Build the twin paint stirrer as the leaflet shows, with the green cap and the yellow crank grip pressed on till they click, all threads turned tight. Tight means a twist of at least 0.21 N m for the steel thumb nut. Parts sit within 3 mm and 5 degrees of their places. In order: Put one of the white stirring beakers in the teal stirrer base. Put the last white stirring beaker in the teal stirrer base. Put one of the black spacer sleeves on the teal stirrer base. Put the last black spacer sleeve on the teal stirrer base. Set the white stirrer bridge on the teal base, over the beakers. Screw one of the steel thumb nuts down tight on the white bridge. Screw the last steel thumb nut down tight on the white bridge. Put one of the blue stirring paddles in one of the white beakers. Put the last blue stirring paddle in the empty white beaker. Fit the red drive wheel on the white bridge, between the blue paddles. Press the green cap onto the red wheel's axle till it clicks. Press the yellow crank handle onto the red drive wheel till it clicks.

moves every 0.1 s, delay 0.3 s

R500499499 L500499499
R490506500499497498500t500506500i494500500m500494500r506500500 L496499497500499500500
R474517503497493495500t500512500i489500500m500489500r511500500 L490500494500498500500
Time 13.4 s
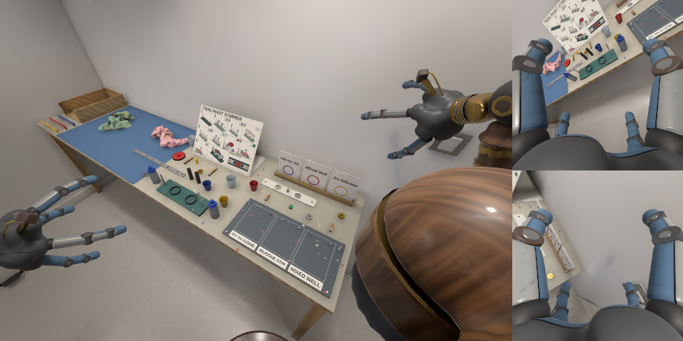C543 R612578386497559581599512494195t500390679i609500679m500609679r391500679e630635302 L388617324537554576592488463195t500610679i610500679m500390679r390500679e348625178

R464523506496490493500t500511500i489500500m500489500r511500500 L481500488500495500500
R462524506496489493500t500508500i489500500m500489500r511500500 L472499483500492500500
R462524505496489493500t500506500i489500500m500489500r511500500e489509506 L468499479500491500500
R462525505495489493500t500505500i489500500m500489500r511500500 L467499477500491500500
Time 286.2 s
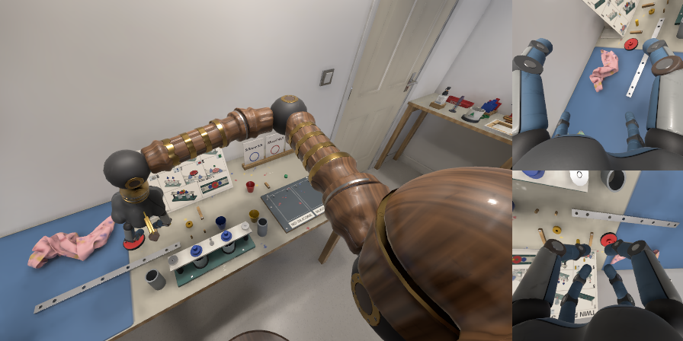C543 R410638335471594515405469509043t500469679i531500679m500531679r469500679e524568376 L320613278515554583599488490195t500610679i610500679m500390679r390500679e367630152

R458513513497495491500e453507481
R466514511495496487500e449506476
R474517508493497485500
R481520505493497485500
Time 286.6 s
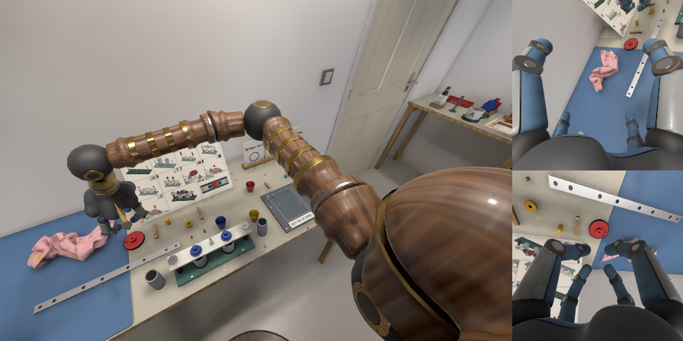C543 R388641342476596513403475501043t500469679i531500679m500531679r469500679e506569370 L320612278515554583599488490195t500610679i610500679m500390679r390500679e367630151

R490522503495498490500
R497521501498499495500
R502513500
hold
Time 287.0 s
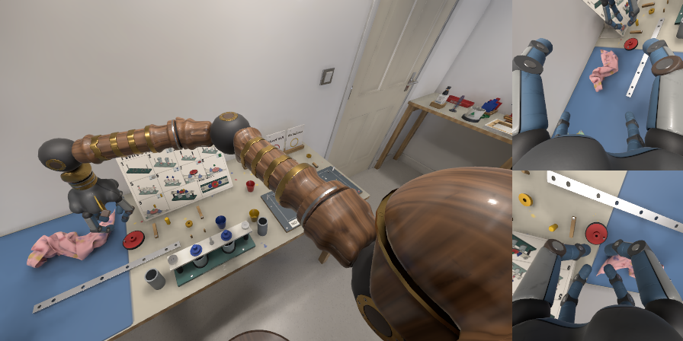C543 R378649345498600501400498497043t500469679i531500679m500531679r469500679e485572359 L320612278515554583599488490195t500610679i610500679m500390679r390500679e367629151

hold
hold
hold
hold
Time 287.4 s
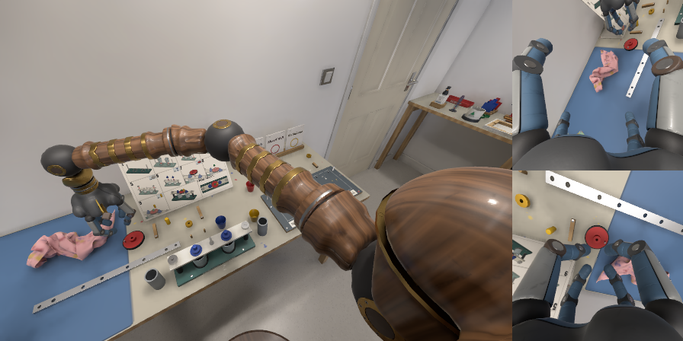C543 R378654345500600500400500497043t500469679i531500679m500531679r469500679e481575356 L321611278515554583599488490195t500610679i610500679m500390679r390500679e367629151

hold
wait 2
R501513500500507500500e496506497
R502527500500514500500e496513496 Le499500502
R502532501500517500500e497519495
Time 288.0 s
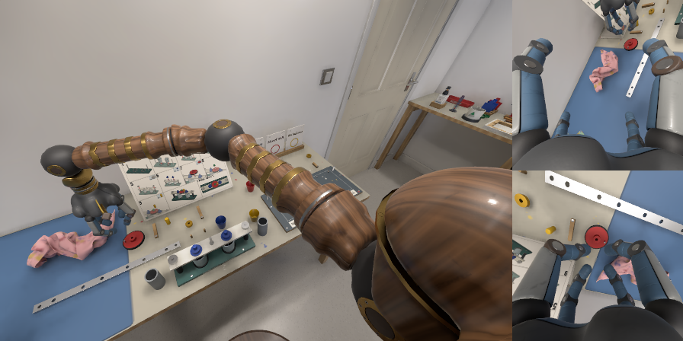C543 R378654345500600500400500497043t500469679i531500679m500531679r469500679e482575356 L320612278515554583599488490195t500610679i610500679m500390679r390500679e367629151

R502530501500517501500e497518495
R503534500500516501500e497520495
R502530500500514501500
R502527500500508500500
